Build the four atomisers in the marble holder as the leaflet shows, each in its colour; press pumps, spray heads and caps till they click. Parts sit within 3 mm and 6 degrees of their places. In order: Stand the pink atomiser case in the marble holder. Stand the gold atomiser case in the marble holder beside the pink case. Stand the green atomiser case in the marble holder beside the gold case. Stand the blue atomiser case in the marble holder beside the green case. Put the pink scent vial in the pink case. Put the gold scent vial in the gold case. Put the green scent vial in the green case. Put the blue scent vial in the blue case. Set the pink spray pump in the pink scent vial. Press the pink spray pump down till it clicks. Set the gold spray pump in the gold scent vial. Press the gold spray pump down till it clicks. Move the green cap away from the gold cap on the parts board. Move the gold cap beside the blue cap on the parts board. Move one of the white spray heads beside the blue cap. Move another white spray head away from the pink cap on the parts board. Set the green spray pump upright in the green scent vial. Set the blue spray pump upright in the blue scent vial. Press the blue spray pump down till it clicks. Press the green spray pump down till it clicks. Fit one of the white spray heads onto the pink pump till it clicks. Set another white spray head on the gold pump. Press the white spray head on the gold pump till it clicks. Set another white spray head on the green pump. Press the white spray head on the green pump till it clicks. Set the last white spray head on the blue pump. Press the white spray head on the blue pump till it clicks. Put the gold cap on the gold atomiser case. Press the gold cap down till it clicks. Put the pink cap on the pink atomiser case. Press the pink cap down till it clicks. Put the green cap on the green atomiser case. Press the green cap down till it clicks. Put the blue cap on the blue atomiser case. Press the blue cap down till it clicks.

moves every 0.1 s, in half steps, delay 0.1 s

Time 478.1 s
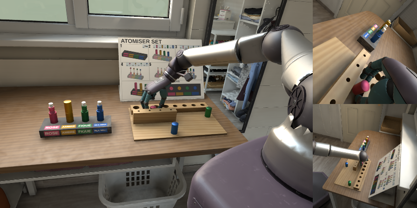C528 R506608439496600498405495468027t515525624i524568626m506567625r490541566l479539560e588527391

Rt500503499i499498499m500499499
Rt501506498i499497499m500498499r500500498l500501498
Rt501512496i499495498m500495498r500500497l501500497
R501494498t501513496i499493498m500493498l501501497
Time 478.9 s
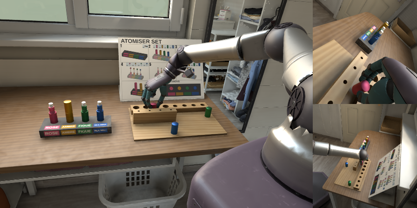C528 R505601439496600498405495470018t515530624i524563625m506563625r490540561l479540555e589523390

R425410472500534500500
R404426465500540500500t501511497r500501497l500501498
R390442461500544500500
R389454460500546500500
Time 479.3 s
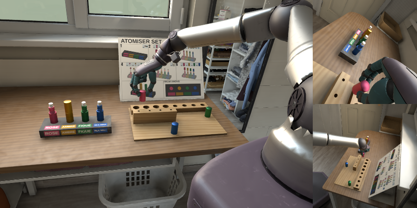C528 R489587434496600499400496493018t515530624i524563625m506563625r490541558l478541553e584507389

R389462458502546501500t501512497i499494498r500501498l500501498
R393468460502546501500
R395472461502546501500r500501499
R394474463500546500500r500501499
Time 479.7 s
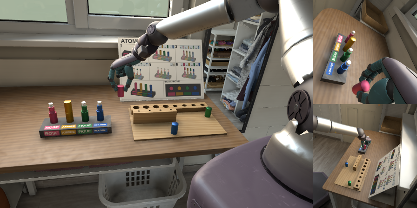C528 R469581427496600501402496521017t515530624i524563625m506563625r490542556l478542551e568491385

R394476463500546500500
R392480462500548500500
R392482462502548501500
R388482462502548501500
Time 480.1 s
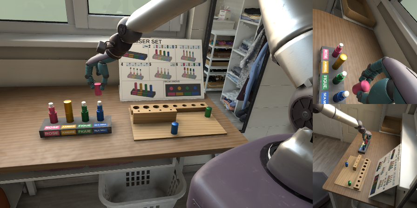C528 R449578420497600501413497549017t515530624i524563625m506563625r490543556l478542551e540477372

R384484461502546501500e337482392
R380490459502546501500e345508391
R380500459502544501500
R388510462502540501500
